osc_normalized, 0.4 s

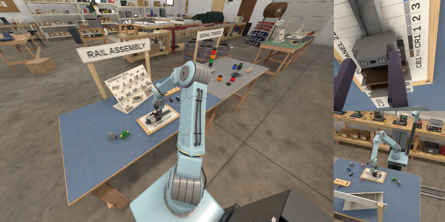R 521 -216 940, 0 -1 -100, -100 1 0, 44. Base. Camera 5 133 1522, 58 -46 -67, -62 -78 0

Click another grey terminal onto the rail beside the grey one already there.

[0.025, 0.142, 0.290, -0.005, 0.001, 0.074, -0.34, 0.000, 0.000, 0.000]
